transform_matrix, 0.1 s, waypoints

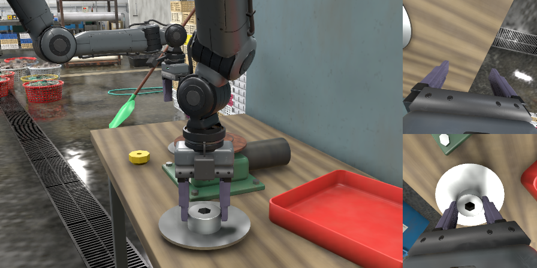R 263 -381 36, 0 0 -100, 85 -52 0, 57. L 540 240 80, 0 0 -100, 0 100 0, 94. Camera -78 -931 380, 50 81 -30, 85 -52 0
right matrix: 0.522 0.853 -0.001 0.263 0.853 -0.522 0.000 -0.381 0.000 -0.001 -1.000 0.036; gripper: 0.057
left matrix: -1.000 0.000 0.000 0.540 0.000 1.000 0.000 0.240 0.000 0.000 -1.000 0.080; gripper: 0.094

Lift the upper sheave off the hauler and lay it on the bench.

right matrix: 0.522 0.853 -0.004 0.264 0.853 -0.522 -0.001 -0.381 -0.003 -0.003 -1.000 0.032; gripper: 0.072
left matrix: -1.000 0.000 0.000 0.540 0.000 1.000 0.000 0.240 0.000 0.000 -1.000 0.081
